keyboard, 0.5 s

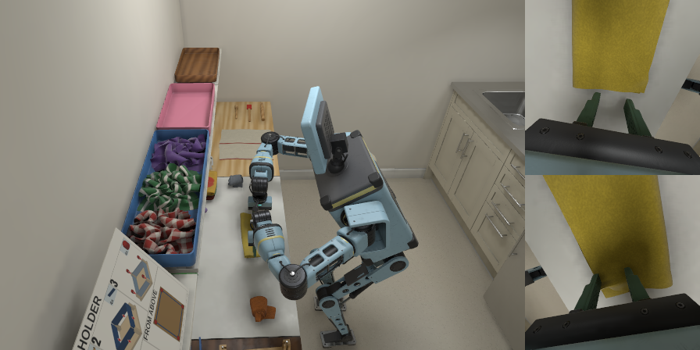R 10 1322 1334, 2 100 -1, -100 2 1, 43. L 15 1308 1102, 1 100 1, 100 -1 5, 43. Base. Camera 1348, 1 62 78, 100 -2 0

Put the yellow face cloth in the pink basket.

L> d11 r1 w20 q2
